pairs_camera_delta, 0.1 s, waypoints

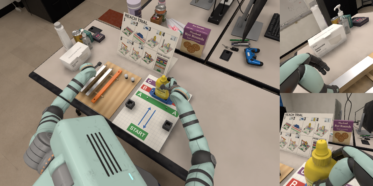R 134 -50 989, -54 6 84, 55 -73 41, 45, tips 12 9 105, 17 66 105, 3 66 106. L -320 -124 1155, 21 29 93, 83 45 -33, 38, tips 13 -14 104, 17 -65 105, 3 -65 105. Base. Camera 975, -6 -52 -85

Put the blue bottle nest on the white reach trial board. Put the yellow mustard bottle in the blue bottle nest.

R: position x=+0 y=+4 z=+6 grip=-14 thumb thumb_x=+5 thumb_y=+41 thumb_z=-13 index index_x=+0 index_y=-27 index_z=-8 middle middle_x=+1 middle_y=-16 middle_z=-5 | L: position x=+0 y=+0 z=-1 rotation rx=+0.1 ry=-0.2 rz=+0.3 grip=+1 thumb thumb_x=+0 thumb_y=+0 thumb_z=+0 index index_x=+0 index_y=+0 index_z=+0 middle middle_x=+0 middle_y=+1 middle_z=-1 | base forward=+0 left=-1 turn_left=+0.0
